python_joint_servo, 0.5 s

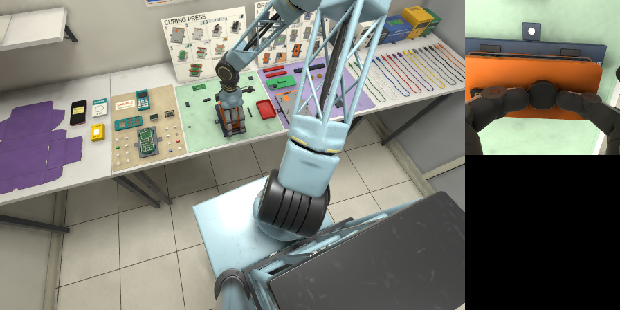R joints 43 41 44 126 -54 35 -131, 570 -57 50, 0 0 -100, -99 13 0, 30, tips 0 -27 158, 30 96 175, 0 26 160, -30 97 175. Torso joints 502. Base. Camera -1 178 831, 42 -18 -89, -39 -92 0
arm.servo_j([0.747, 0.722, 0.766, 2.198, -0.951, 0.604, -2.280])
arm.gripper.move(0.030)
arm.move_thumb(0.000, -0.027, 0.158)
arm.move_index(0.030, 0.096, 0.175)
arm.move_middle(0.000, 0.026, 0.160)
arm.move_ring(-0.030, 0.097, 0.175)
torso.move(0.502)
base.move(0.000, 0.000, 0.000)

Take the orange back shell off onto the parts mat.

arm.servo_j([0.725, 0.718, 0.768, 2.201, -0.946, 0.604, -2.259])
arm.gripper.move(0.015)
arm.move_thumb(0.000, -0.012, 0.151)
arm.move_index(0.030, 0.094, 0.177)
arm.move_middle(0.000, 0.002, 0.148)
arm.move_ring(-0.030, 0.094, 0.176)
